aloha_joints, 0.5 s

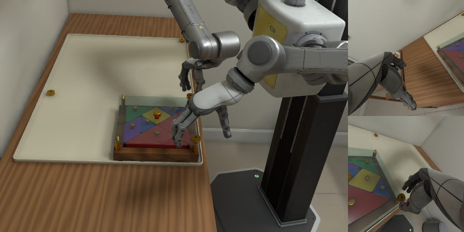R joints 116 16 -95 106 -74 98 -5, 379 37 111, -1 0 -100, 36 -93 0, 35, tips 14 25 134, 26 76 135, 7 76 135, -11 44 71. L joints 50 121 -44 141 84 -50 53, 472 424 234, 0 0 -100, -100 0 0, 104, tips 9 10 133, 25 -112 135, 6 -113 135, -11 -113 131. Torso joints 627. Base. Camera 750 1144 810, -23 -79 -57, -97 24 6
[0.868, 2.110, -0.761, 2.462, 1.471, -0.870, 0.926, 1.00, 0.009, 0.010, 0.133, 0.025, -0.112, 0.135, 0.006, -0.113, 0.135, -0.011, -0.113, 0.131, 2.016, 0.278, -1.658, 1.853, -1.298, 1.716, -0.089, 0.34, 0.014, 0.025, 0.134, 0.026, 0.076, 0.135, 0.007, 0.076, 0.135, -0.011, 0.044, 0.071, 0.627, 0.000, 0.000, 0.000]

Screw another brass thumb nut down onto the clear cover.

[0.867, 2.107, -0.759, 2.461, 1.469, -0.872, 0.928, 1.00, 0.009, 0.010, 0.133, 0.025, -0.112, 0.135, 0.006, -0.113, 0.135, -0.011, -0.113, 0.131, 2.049, 0.426, -1.592, 2.232, -1.824, 1.496, -0.762, 0.34, 0.014, 0.025, 0.134, 0.025, 0.076, 0.135, 0.007, 0.076, 0.135, -0.011, 0.043, 0.071, 0.627, 0.000, 0.000, 0.000]
